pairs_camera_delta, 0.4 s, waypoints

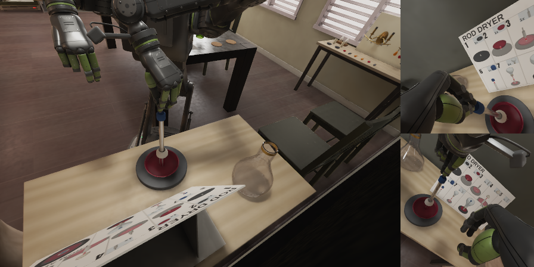R -298 -162 509, -14 69 71, 54 66 -53, 19, tips 15 30 124, 24 64 125, 6 64 125, -10 40 66, -21 39 59. L -104 -75 503, -13 69 72, -79 -51 34, 0, tips 15 -42 124, 24 -50 125, 6 -49 125, -10 -40 64, -21 -39 58. Base. Camera 1379, 13 -69 -71

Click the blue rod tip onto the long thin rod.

R: position x=+0 y=+1 z=+1 rotation rx=+0.0 ry=+0.0 rz=+0.0 grip=+1 thumb thumb_x=-1 thumb_y=+0 thumb_z=+0 index index_x=+0 index_y=+0 index_z=+0 middle middle_x=+0 middle_y=-1 middle_z=+0 ring ring_x=+0 ring_y=+0 ring_z=+0 little little_x=+1 little_y=+0 little_z=+0 | L: position x=-1 y=+4 z=+4 thumb thumb_x=+0 thumb_y=-2 thumb_z=-1 index index_x=-1 index_y=+2 index_z=-1 middle middle_x=+0 middle_y=+1 middle_z=-1 ring ring_x=+0 ring_y=-1 ring_z=-4 little little_x=+0 little_y=-2 little_z=-4 | base forward=+0 left=+0 turn_left=+0.0
